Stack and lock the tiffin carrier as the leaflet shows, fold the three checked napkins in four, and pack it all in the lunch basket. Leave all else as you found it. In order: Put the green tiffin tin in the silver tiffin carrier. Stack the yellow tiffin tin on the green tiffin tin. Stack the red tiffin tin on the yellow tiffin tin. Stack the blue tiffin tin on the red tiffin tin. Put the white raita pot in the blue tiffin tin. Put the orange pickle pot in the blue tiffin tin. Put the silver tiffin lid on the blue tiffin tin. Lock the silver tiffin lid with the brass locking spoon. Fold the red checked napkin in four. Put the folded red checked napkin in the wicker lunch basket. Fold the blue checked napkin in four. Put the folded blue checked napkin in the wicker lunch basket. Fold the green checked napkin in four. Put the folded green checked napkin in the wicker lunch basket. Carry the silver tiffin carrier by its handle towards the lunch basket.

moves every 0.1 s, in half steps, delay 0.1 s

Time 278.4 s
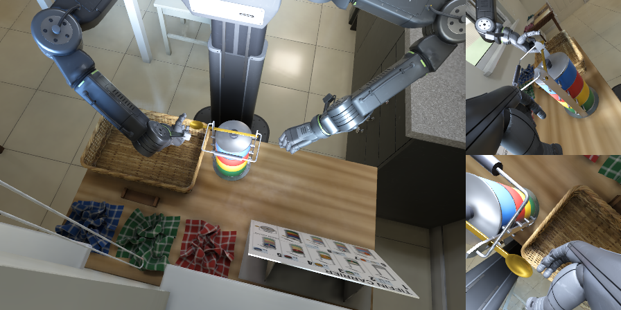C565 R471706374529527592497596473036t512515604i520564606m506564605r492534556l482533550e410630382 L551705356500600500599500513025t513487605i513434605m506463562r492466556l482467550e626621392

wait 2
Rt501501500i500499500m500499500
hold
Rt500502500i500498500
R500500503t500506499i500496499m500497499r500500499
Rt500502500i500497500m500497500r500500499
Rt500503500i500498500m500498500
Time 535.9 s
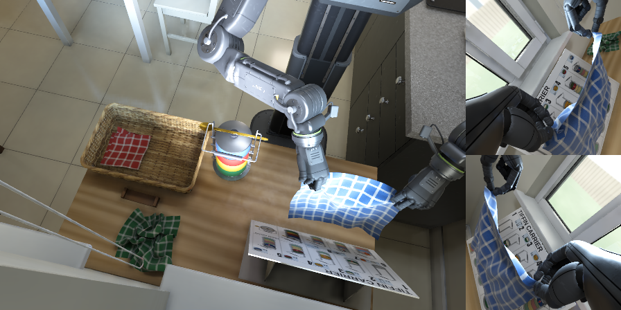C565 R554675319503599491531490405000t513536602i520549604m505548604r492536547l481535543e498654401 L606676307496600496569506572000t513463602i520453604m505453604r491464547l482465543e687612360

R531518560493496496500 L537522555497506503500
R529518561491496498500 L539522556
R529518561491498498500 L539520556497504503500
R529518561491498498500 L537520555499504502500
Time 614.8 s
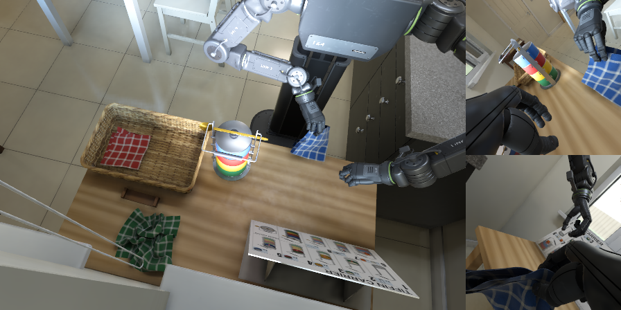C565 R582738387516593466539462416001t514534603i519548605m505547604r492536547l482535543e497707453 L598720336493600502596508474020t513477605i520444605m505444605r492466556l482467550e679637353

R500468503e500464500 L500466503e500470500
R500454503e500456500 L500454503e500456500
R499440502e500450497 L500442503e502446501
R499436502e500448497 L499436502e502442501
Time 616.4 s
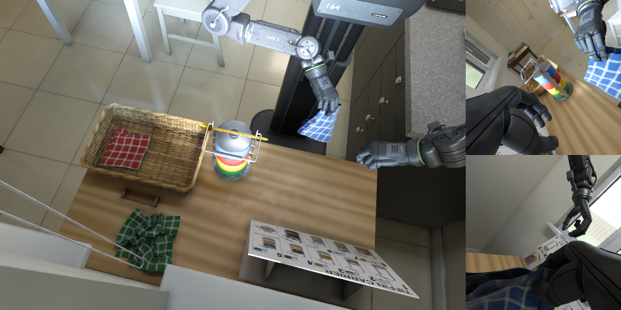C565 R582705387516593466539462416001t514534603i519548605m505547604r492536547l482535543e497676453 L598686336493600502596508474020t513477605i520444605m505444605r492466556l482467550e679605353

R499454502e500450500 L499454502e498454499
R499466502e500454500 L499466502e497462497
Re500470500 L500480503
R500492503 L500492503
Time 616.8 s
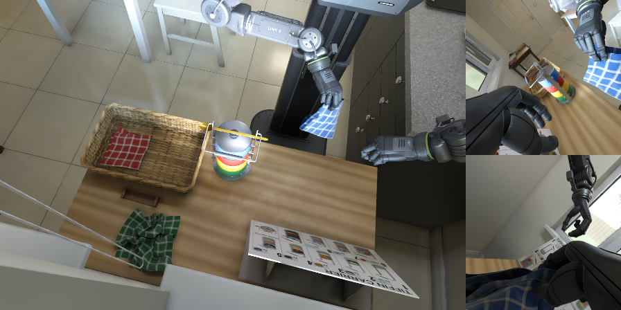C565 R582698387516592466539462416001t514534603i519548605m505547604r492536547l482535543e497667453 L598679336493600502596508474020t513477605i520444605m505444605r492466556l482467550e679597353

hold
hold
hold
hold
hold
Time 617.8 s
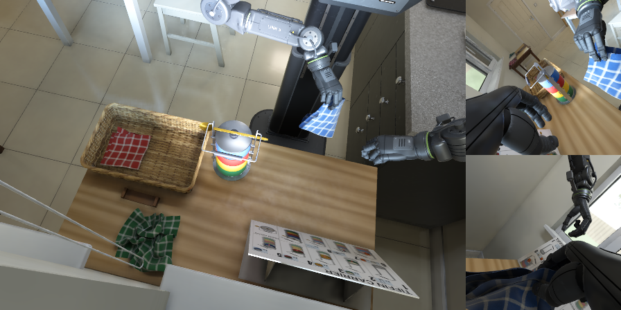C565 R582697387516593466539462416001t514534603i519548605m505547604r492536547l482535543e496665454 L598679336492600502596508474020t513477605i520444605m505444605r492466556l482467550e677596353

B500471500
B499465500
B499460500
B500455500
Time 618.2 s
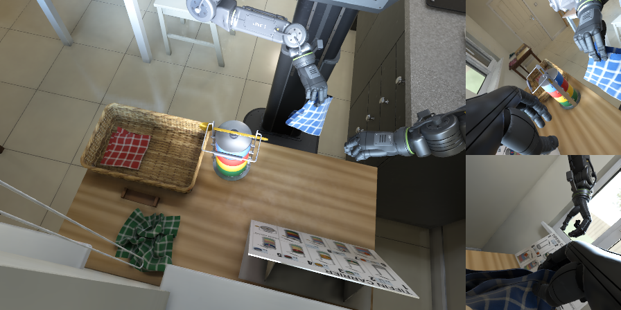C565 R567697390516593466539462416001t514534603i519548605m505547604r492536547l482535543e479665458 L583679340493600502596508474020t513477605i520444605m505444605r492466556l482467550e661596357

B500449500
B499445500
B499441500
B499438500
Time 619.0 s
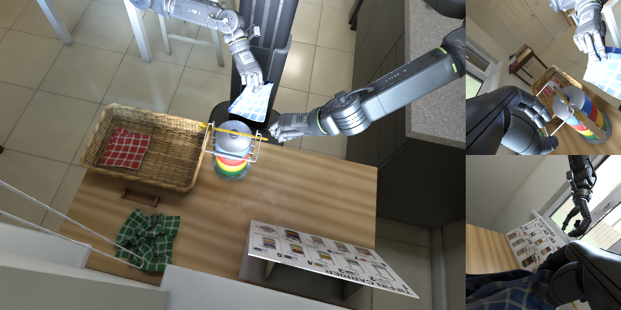C565 R521697402516592466539462416001t514534603i519548605m505547604r492536547l482535543e435665468 L537679351493600502596508475020t513477605i520444605m505444605r492466556l482467550e618596367

B499431500
B499431500
B499432500
B499434500
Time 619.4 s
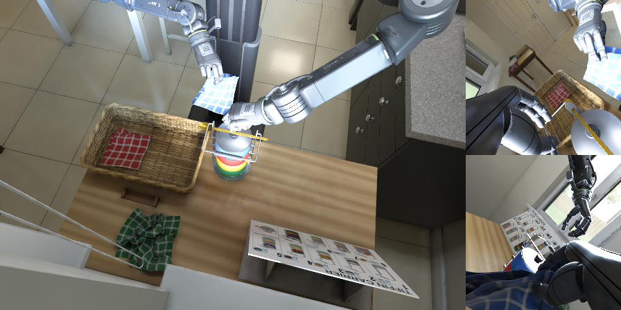C565 R491697409516592466539462416001t514534603i519548605m505547604r492536547l482535543e406665475 L507679358493600502596508475020t513477605i520444605m505444605r492466556l482467550e588596374

B499437500
B500440500
B500443500
R503500500 B499447501
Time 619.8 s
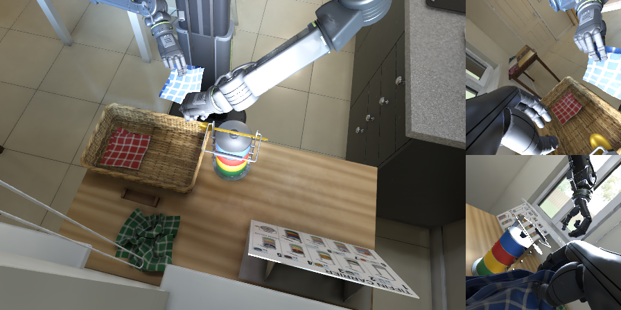C565 R464697415517592466539462416001t514534603i519548605m505547604r492536547l482535543e379665481 L480679364493600502596507475020t513477605i520444605m505444605r492466556l482467550e561596381

B499452501
B500458500
B500463500
B500469500
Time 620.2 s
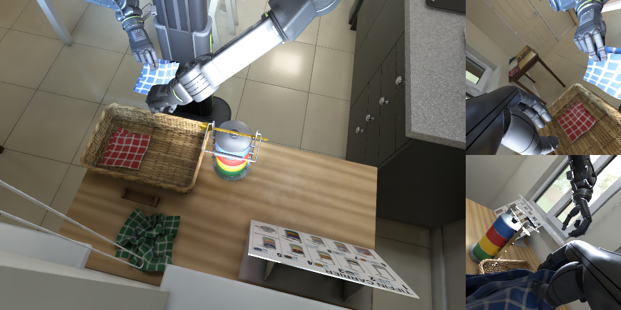C565 R443697420517592466539462416001t514534603i519548605m505547604r492536547l482535543e358665486 L459679369493600502596507475020t513477605i520444605m505444605r492466556l482467550e540596386

B499475500
B499482500
B500489500
B500495500
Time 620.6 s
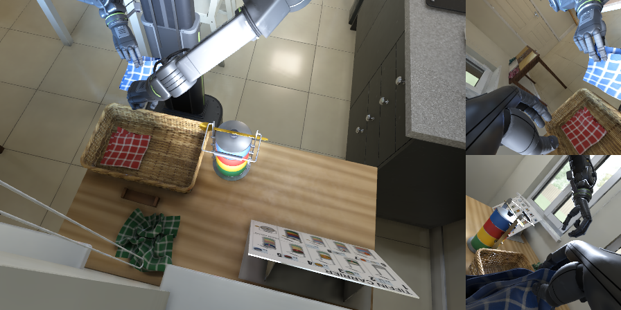C565 R432697422517592466539462416001t514534603i519548605m505547604r492536547l482535543e347665489 L448679372493600502596507475020t513477605i520444605m505444605r492466556l482467550e529596389

hold
hold
hold
hold
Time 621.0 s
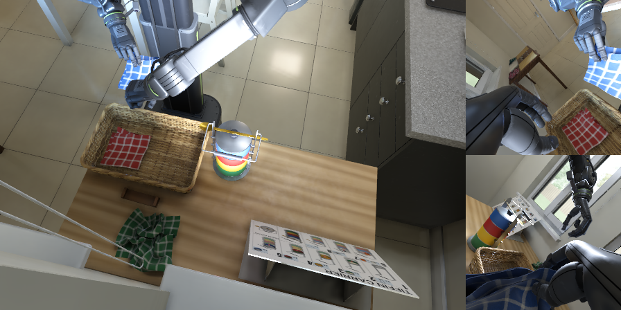C565 R431697423516593466540462416001t514534603i519548605m505547604r492536547l482535543e346665489 L447679372493600502596508475020t513477605i520444605m505444605r492466556l482467550e528596389

hold
hold
hold
hold
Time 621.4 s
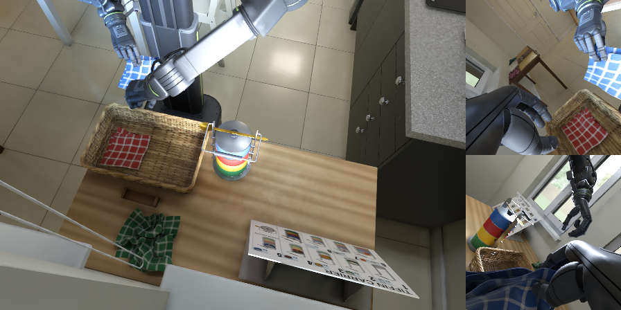C565 R431697423516592466540462416001t514534603i519548605m505547604r492536547l482535543e346665489 L447679372493600502596508475020t513477605i520444605m505444605r492466556l482467550e528596389

hold
hold
hold
hold
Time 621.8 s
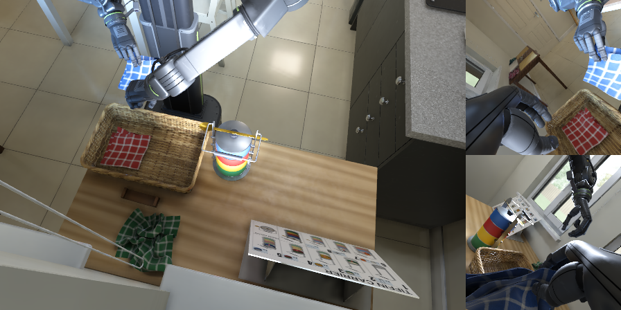C565 R431697423516593466540462416001t514534603i519548605m505547604r492536547l482535543e346665489 L447679372493600502596508475020t513477605i520444605m505444605r492466556l482467550e528596389

hold
hold
hold
hold
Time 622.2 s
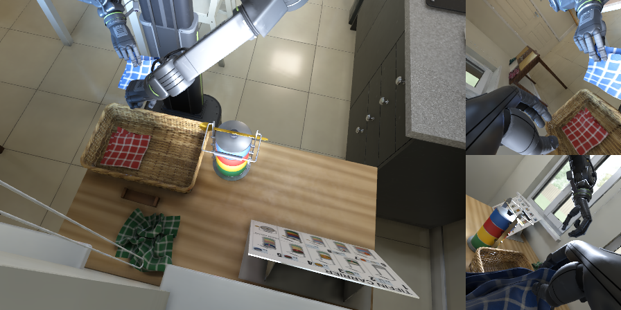C565 R431697423516592466540462416001t514534603i519548605m505547604r492536547l482535543e346665489 L447679372493600502596508475020t513477605i520444605m505444605r492466556l482467550e528596389

hold
R495500490
R488500477
R481500458
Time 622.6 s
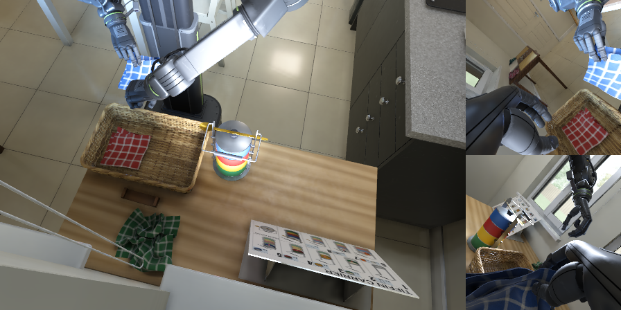C565 R431697422516592466540462416001t514534603i519548605m505547604r492536547l482535543e346665489 L447679372493600502596508475020t513477605i520444605m505444605r492466556l482467550e528596389

R474500444
R470500436
R467500433
R467500433
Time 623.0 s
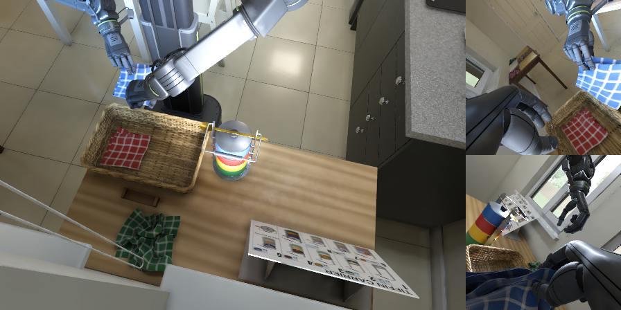C565 R427698413516593466540462416001t514534603i519548605m505547604r492536547l482535543e343665483 L447679372493600502596508475020t513477605i520444605m505444605r492466556l482467550e528596389

R470502433e483488446
R473504433
R475506434
R477506434
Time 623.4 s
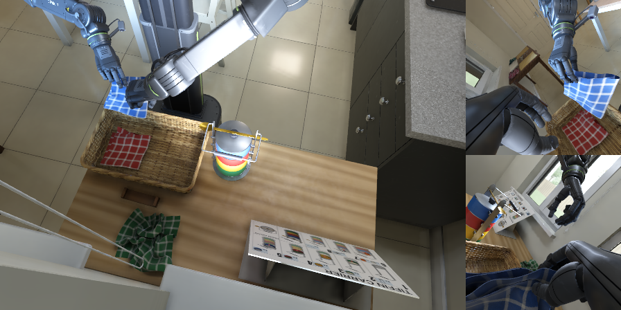C565 R422698401516593466540462416001t514534603i519548605m505547604r492536547l482535543e340663474 L447679372493600502596508475020t513477605i520444605m505444605r492466556l482467550e528596389

R480508436
R483510439
R485512440
R485514437
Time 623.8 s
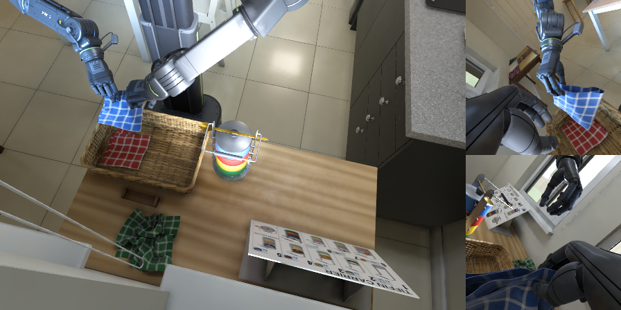C565 R419700389517593466540462416001t514534603i519548605m505547604r492536547l482535543e340662467 L447679372493600502596508475020t513477605i520444605m505444605r492466556l482467550e528596389

R485514437
R486514439
R486514439
R490520444
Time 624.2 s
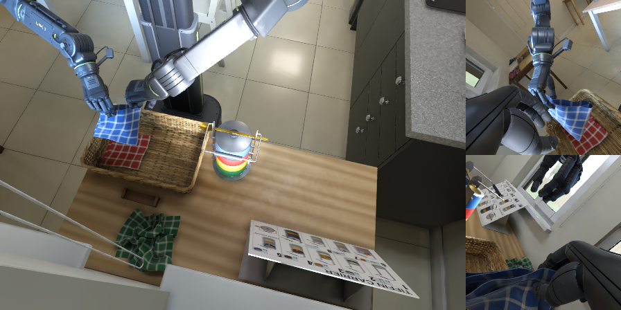C565 R416703378517593466540462416001t514534603i519548605m505547604r492536547l482535543e341661460 L447679372493600502596508475020t513477605i520444605m505444605r492466556l482467550e528596389

R489526451
R494534466
R498540480
R499544492e521510491
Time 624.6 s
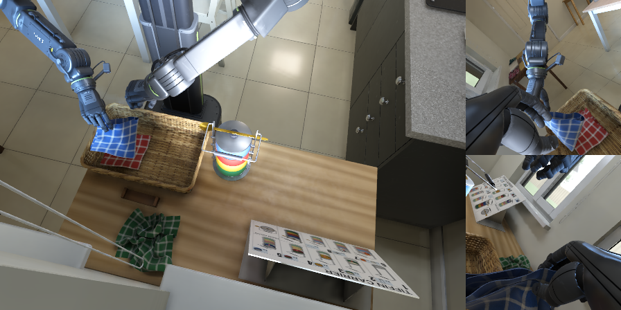C565 R415707369517593466540462416001t514534603i519548605m505547604r492536547l482535543e344661454 L447679372493600502596508475020t513477605i520444605m505444605r492466556l482467550e528596389

R500544497
R500540500
R502530501
R502518501
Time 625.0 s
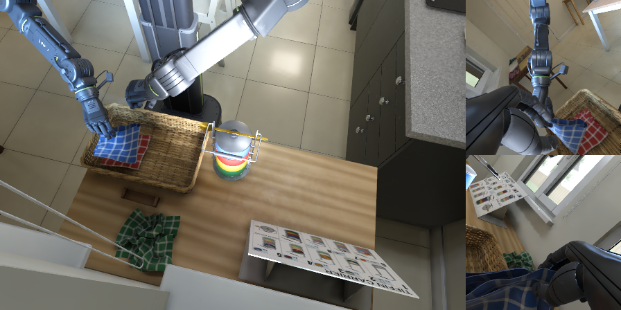C565 R415716367517592466540462416001t514534603i519548605m505547604r492536547l482535543e348664454 L447679372493600502596508475020t513477605i520444605m505444605r492466556l482467550e528596389

hold
hold
R499498502
hold
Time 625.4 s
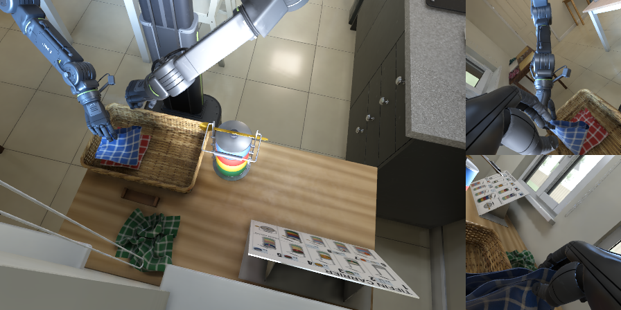C565 R415718367517593466540462416001t514534603i519548605m505547604r492536547l482535543e349664454 L447679372493600502596508475020t513477605i520444605m505444605r492466556l482467550e528596389

hold
hold
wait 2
R500504503
R499512502
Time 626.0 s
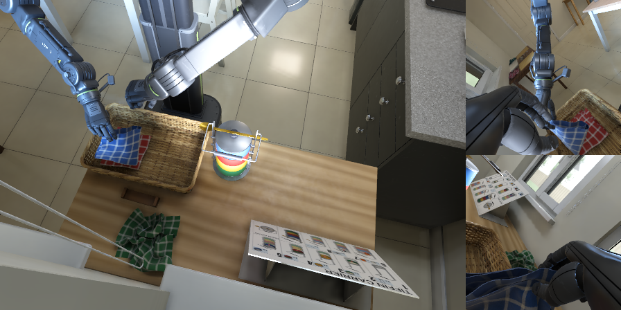C565 R415718367516592466540462416001t514534603i519548605m505547604r492536547l482535543e349664454 L447679372493600502596508475020t513477605i520444605m505444605r492466556l482467550e528596389

R497522503
R497530503
R498536506
R496536507
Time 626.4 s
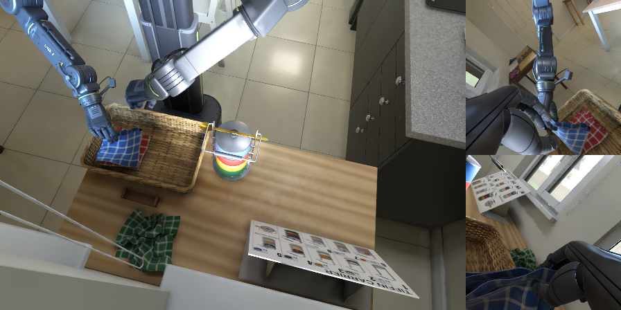C565 R415722367517592466540462416001t514534603i519548605m505547604r492536547l482535543e350665454 L447679372493600502596508475020t513477605i520444605m505444605r492466556l482467550e528596389

R494534513
R490532518
R489528522
R488526527
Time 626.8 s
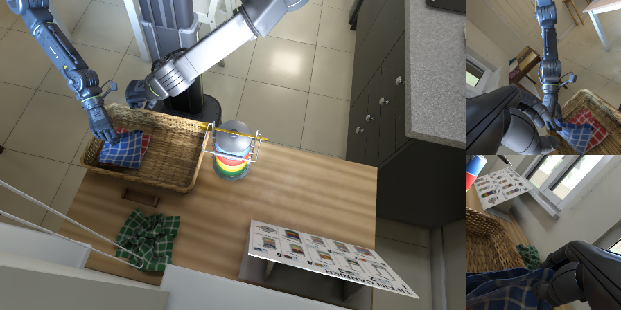C565 R414728369517593466540462416001t514534603i519548605m505547604r492536547l482535543e353667457 L447679372493600502596508475020t513477605i520444605m505444605r492466556l482467550e528596389

R488524527502500501500
R488526529
R488526527502502504500
R488526527500502506500
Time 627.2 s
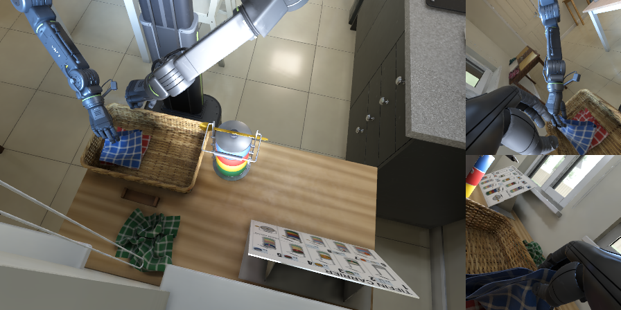C565 R412732373516593466540463416001t514534603i519548605m505547604r492536547l482535543e354669461 L447679372493600502596508475020t513477605i520444605m505444605r492466556l482467550e528596389

R491526523502502507500
R492528525502502507500
R491528523502502507500
R492530525502502507500
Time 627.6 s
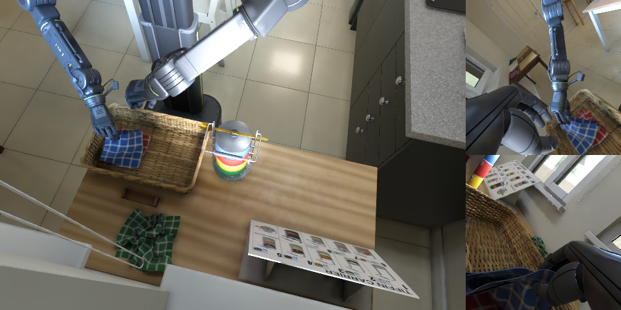C565 R410737377512594467540465415001t514534603i519548605m505547604r492536547l482535543e356670465 L447679372493600502596508475020t513477605i520444605m505444605r492466556l482467550e528596389

R492528522502502507500
R492528522504502508500
R492528522505504510500
R493528520505504510500
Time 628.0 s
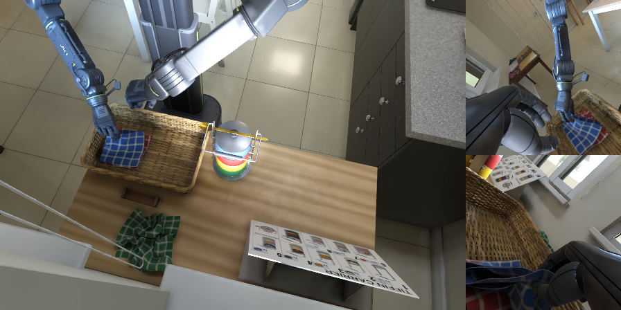C565 R408743381507595469541469414001t514534603i519548605m505547604r492536547l482535543e358672468 L447679372493600502596508475020t513477605i520444605m505444605r492466556l482467550e528596389

R495528519505504510500
R495528519505504510500
R495528519505504510500
R495528519505502510500
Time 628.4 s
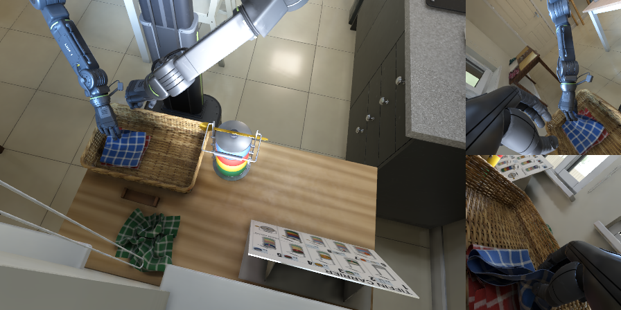C565 R407748384501596472540474412001t514534603i519548605m505547604r492536547l482535543e361673470 L447679372493600502596508475020t513477605i520444605m505444605r492466556l482467550e528596389

R496526517505502510500
R494526516505502510500e510502495
R496526515505502510500
R496524515504502508500
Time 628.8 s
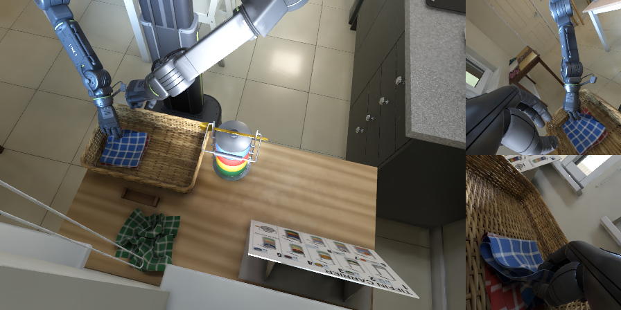C565 R406753387495597475540479411001t514534603i519548605m505547604r492536547l482535543e364674470 L447679372493600502596508475020t513477605i520444605m505444605r492466556l482467550e528596389

R497520513503502505500
R497514510503500505500
R498508506
R497504503
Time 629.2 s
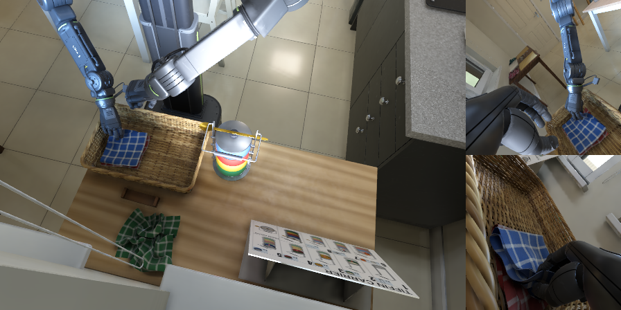C565 R405756389492597477541482410001t514534603i519548605m505547604r492536547l482535543e365674470 L447679372493600502596508475020t513477605i520444605m505444605r492466556l482467550e528596389

hold
hold
hold
R500498503502500501500
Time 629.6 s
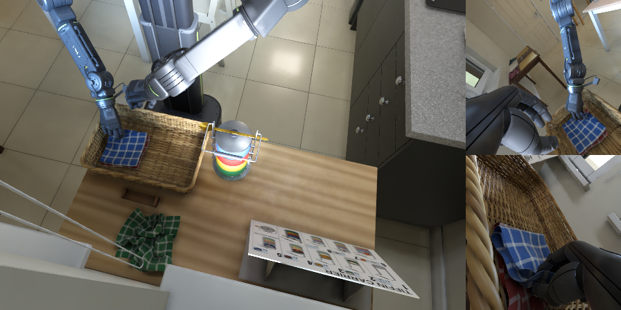C565 R405757389491597477541483410001t514534603i519548605m505547604r492536547l482535543e366674470 L447679372493600502596508475020t513477605i520444605m505444605r492466556l482467550e528596389

R499498504
R499500504505500504500t500504498i500497499m500498499r500500501l500500501
R498500506505500507500t499498500i500501500m500502500r500499502l501499504
R498500506506500508500t499491501i501506501m501507501r500498507l500499504
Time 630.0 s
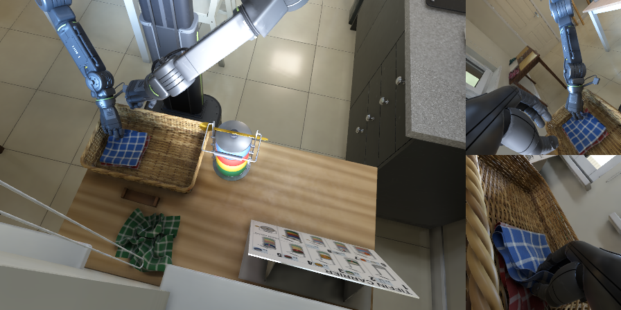C565 R405757389490597479541485410001t514534603i519548604m505547605r492536548l482535544e365674470 L447679372493600502596508475020t513477605i520444605m505444605r492466556l482467550e528596389

R498500509506500508500t499492501i500504501m501505501r500499504l501498505
R499500507508502506500t500489501i500508501m500508501
R499500507508502506500t500496500i500502500m500502500r500500502
R499498507508500506500t500493500i500507500m500506500l500500501
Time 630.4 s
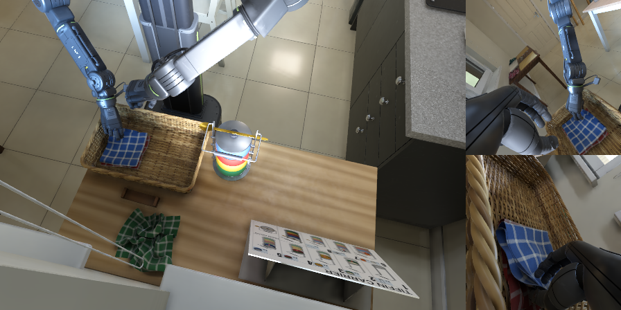C565 R405757390485597483541490409018t513524604i520555606m505555606r492535552l482532549e364673468 L447679372493600502596508475020t513477605i520444605m505444605r492466556l482467550e528596389

R499498507508500506500t500499500i500502500m500502500
R499500507506500508500t500494500i500507500m500507500r500500501
R498500506506500508500t500498500i500502500m500502500
R498500506505500507500t500493500i500506500m500507500
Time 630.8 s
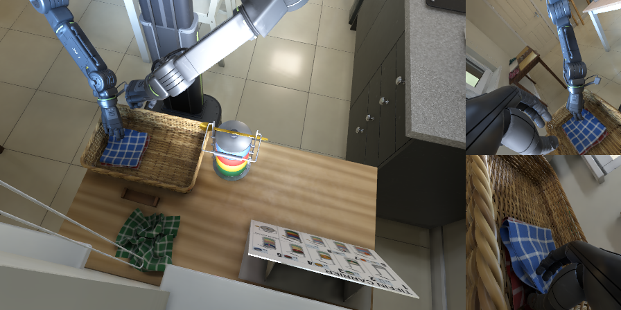C565 R404757391481597487541496409028t513519604i520560606m505560606r492534554l482533550e363673467 L447679372493600502596508475020t513477605i520444605m505444605r492466556l482467550e528596389

R499498504505500504500t500493500i500506500m500506500r500499501
R499494504503500503500
R499488504
R499478504
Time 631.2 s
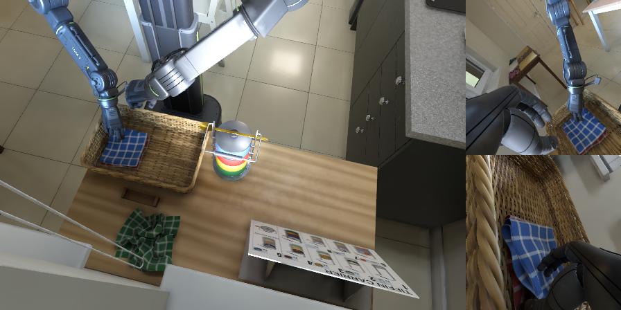C565 R404757392478597490541500409041t512513604i520566606m505566606r492534555l482533550e363673466 L447679372493600502596508475020t513477605i520444605m505444605r492466556l482467550e528596389

R500472506
R500468506
R499466504
R498456499498504496500
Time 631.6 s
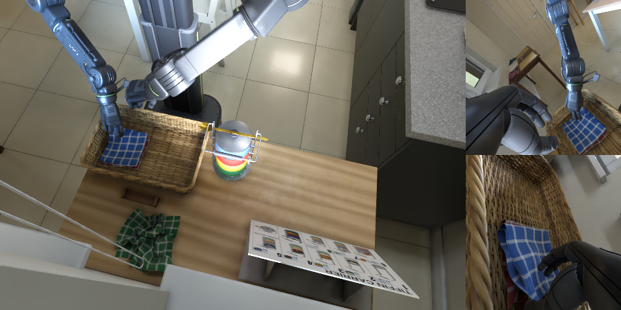C565 R404752393478597490541500409042t512512604i520567606m505567606r492534555l482533550e361672467 L447679372493600502596508475020t513477605i520444605m505444605r492466556l482467550e528596389

R496444492496508492500
R498436487496510489500e472490502
R497436485496510489500e472490500
R499434483495510488500e476490498
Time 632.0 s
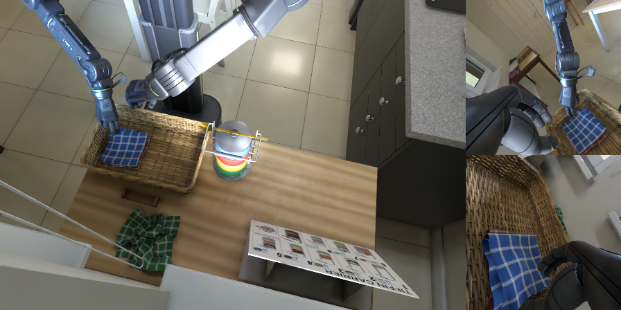C565 R404742391482598489537496407042t512512604i520567606m505567606r492534555l482533550e356671468 L447679372493600502596508475020t513477605i520444605m505444605r492466556l482467550e528596389

R497436485495510488500
R498446487496510489500
R499458492498508493500
R501476496
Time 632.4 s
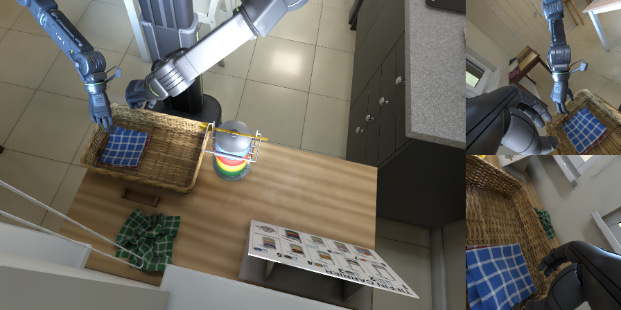C565 R404731388488599488531492405042t512512604i520567606m505567606r492534555l482533550e352669469 L447679372493600502596508475020t513477605i520444605m505444605r492466556l482467550e528596389

R500488497500502497500
hold
R499498502
hold
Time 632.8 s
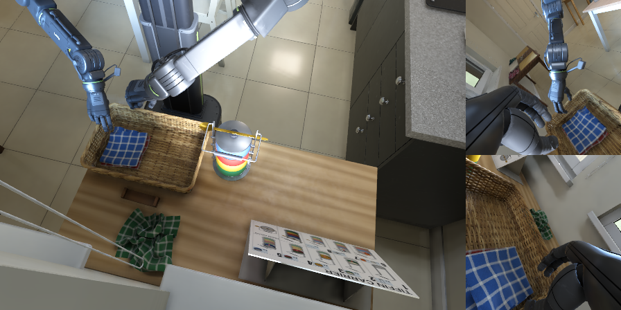C565 R404730387489599488530491405042t512512604i520567606m505567606r492534555l482533550e352669468 L447679372493600502596508475020t513477605i520444605m505444605r492466556l482467550e528596389

B500499500
B501491500
B502477500
B503462500
B504454499
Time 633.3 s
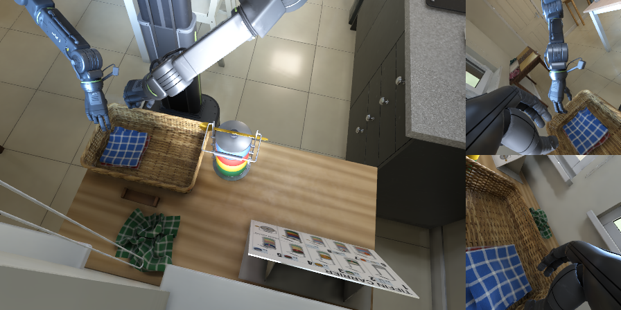C565 R401730388489599488530492405042t512512604i520567606m505567606r492534555l482533550e347669469 L445679372492600502596508475020t513477605i520444605m505444605r492466556l482467550e523596389

B505452499
B504458499
B503470500
B501487500
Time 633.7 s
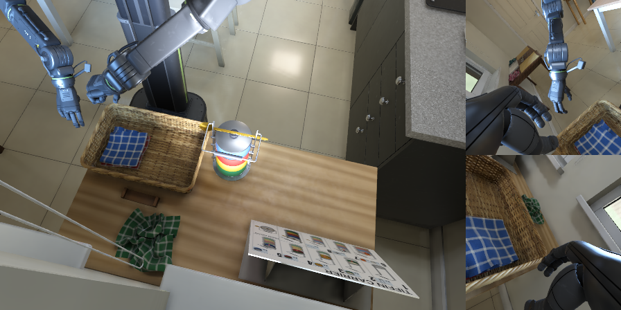C565 R378730391490599488529491405042t512512604i520567606m505567606r492534555l482533550e328669472 L421679375493600502596507474020t513477605i520444605m505444605r492466556l482467550e504596392

hold
hold
hold
hold
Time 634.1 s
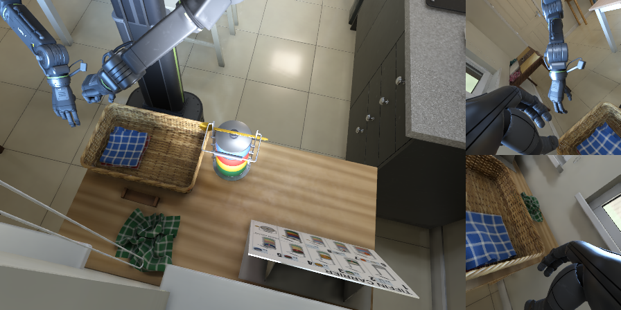C565 R378730391489599488530492405042t512512604i520567606m505567606r492534555l482533550e325669472 L421679376492600502596508475020t513477605i520444605m505444605r492466556l482467550e501596392

hold
hold
hold
hold
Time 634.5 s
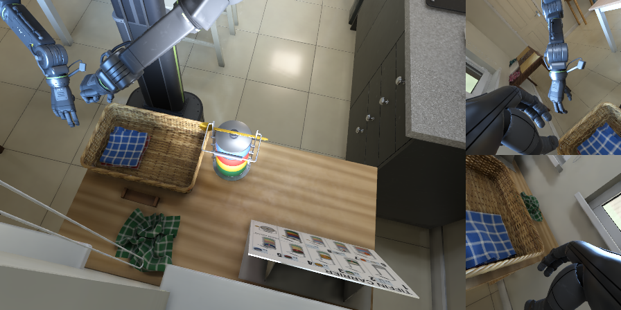C565 R376730391490599488529491405042t512512604i520567606m505567606r492534555l482533550e324669472 L419679376493600502596507474020t513477605i520444605m505444605r492466556l482467550e501596392

hold
hold
hold
hold
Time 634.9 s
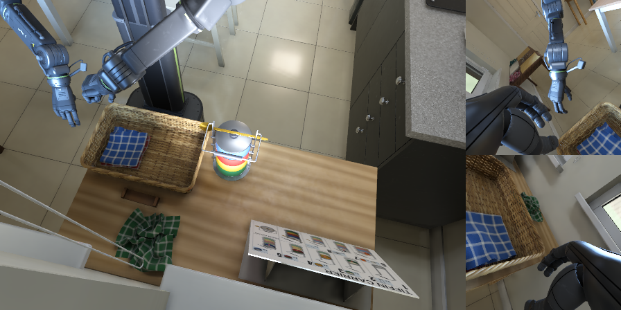C565 R377730391489599488529491405042t512512604i520567606m505567606r492534555l482533550e325669472 L420679376493600502596508475020t513477605i520444605m505444605r492466556l482467550e501596392

L497498500
L492498491500492503500
L476496469502478510500e488504492
L459492440503460518500e479506488
